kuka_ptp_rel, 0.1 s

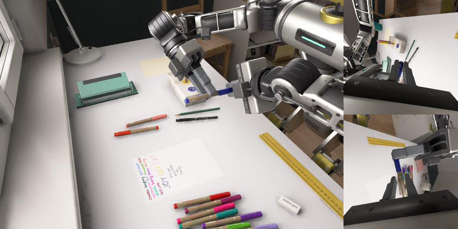R joints 72 38 -58 100 -60 74 -127, 408 -18 180, -22 80 -56, 2 58 81, 24. L joints 91 49 -82 124 116 -46 65, 346 -5 178, -4 -81 -58, 3 58 -81, 12. Torso joints 244. Base. Camera 688 410 536, -30 -71 -64, -91 41 -3

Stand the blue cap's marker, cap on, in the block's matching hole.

R: PTP_REL {A1 0.19, A2 0.09, A3 0.25, A4 -0.64, A5 0.35, A6 0.61, A7 -0.40}
L: GRIP(0.2)
